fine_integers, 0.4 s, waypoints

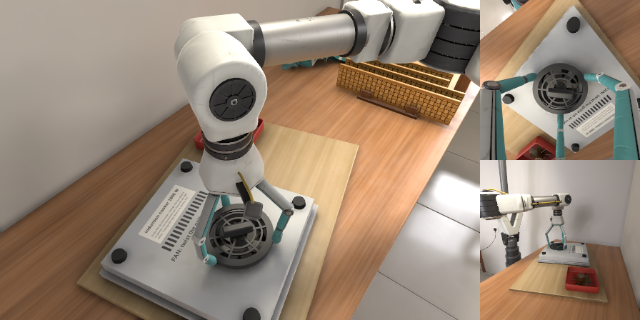R 527 17 75, 0 0 -100, 80 60 0, 109, tips 0 -60 199, 52 32 199, -54 32 199. Camera 290 193 553, 54 -44 -72, -67 -74 -6
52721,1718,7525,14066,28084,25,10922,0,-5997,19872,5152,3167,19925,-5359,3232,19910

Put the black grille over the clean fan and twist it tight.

52634,1767,7035,14483,27896,-17,9454,0,-1473,19198,-783,-297,18322,447,-563,18411
